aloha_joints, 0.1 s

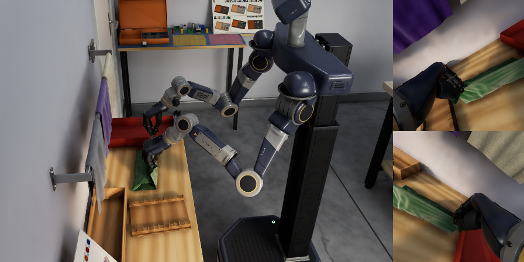R joints 26 32 -43 97 14 -78 26, 566 -126 125, 9 15 -98, 100 0 9, 0, tips 14 39 125, 22 51 126, 4 49 126, -13 47 121, -28 49 110. L joints 27 40 -57 95 16 -76 41, 570 80 127, 10 -16 -98, -99 0 -10, 0, tips 14 -40 125, 21 -52 126, 4 -50 125, -12 -47 122, -28 -49 109. Torso joints 594. Base. Camera 557 1322 1057, -11 -83 -54, -99 12 1
[0.465, 0.704, -0.994, 1.655, 0.282, -1.320, 0.708, 0.00, 0.014, -0.040, 0.125, 0.021, -0.052, 0.126, 0.004, -0.050, 0.125, -0.012, -0.047, 0.122, -0.028, -0.049, 0.109, 0.452, 0.563, -0.748, 1.697, 0.250, -1.355, 0.455, 0.00, 0.014, 0.039, 0.125, 0.022, 0.051, 0.126, 0.004, 0.049, 0.126, -0.013, 0.047, 0.121, -0.028, 0.049, 0.110, 0.594, 0.000, 0.000, 0.000]

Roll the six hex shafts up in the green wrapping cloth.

[0.426, 0.756, -0.962, 1.570, 0.311, -1.282, 0.698, 0.00, 0.016, -0.051, 0.121, 0.020, -0.043, 0.123, 0.004, -0.048, 0.124, -0.012, -0.048, 0.122, -0.028, -0.050, 0.109, 0.421, 0.621, -0.728, 1.616, 0.269, -1.312, 0.455, 0.00, 0.015, 0.052, 0.121, 0.021, 0.042, 0.123, 0.004, 0.046, 0.124, -0.013, 0.048, 0.121, -0.028, 0.049, 0.110, 0.594, 0.000, 0.000, 0.000]
